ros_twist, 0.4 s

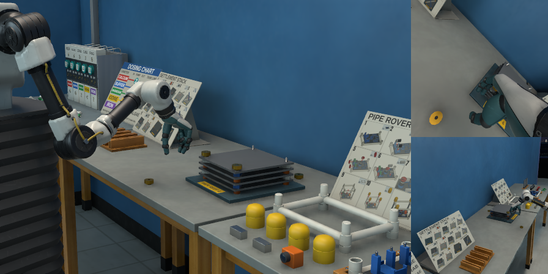R 469 -300 117, -9 2 -100, 99 -11 -9, 49, tips 15 15 124, 23 79 125, 7 79 125, -10 41 66, -21 39 59. Base. Camera -978 -1677 615, 74 63 -22, 65 -76 0

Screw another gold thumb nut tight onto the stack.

twist: {linear: {x: -0.051, y: 0.058, z: -0.052}, angular: {x: 0.00, y: -0.06, z: 0.86}}
gripper: {position: 0.049}
thumb: {thumb_x: 0.000, thumb_y: 0.000, thumb_z: 0.000}
index: {index_x: 0.000, index_y: 0.000, index_z: 0.000}
middle: {middle_x: 0.000, middle_y: 0.000, middle_z: 0.000}
ring: {ring_x: 0.000, ring_y: 0.000, ring_z: 0.000}
little: {little_x: 0.000, little_y: 0.000, little_z: 0.000}
cmd_vel: {linear: {x: 0.000, y: 0.000}, angular: {z: 0.000}}
